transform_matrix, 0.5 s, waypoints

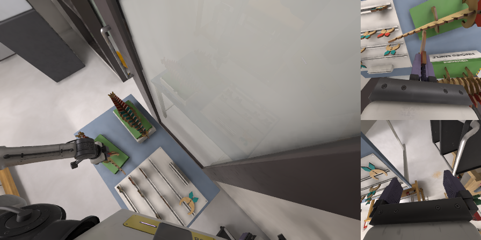R -23 -370 244, -30 7 -95, -62 -77 14, 94. L 197 429 259, -5 3 -100, 78 63 -2, 6. Camera 215 13 981, 36 9 -93, 24 -97 0
right matrix: 0.720 -0.624 -0.304 -0.023 -0.636 -0.769 0.073 -0.370 -0.279 0.140 -0.950 0.244; gripper: 0.094
left matrix: -0.627 0.777 -0.051 0.197 0.777 0.629 0.026 0.429 0.052 -0.023 -0.998 0.259; gripper: 0.006

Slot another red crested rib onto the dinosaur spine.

right matrix: 0.720 -0.624 -0.304 -0.023 -0.636 -0.769 0.072 -0.370 -0.279 0.141 -0.950 0.244
left matrix: -0.923 0.386 0.000 0.210 0.386 0.923 0.005 0.559 0.002 0.004 -1.000 0.267; gripper: 0.000
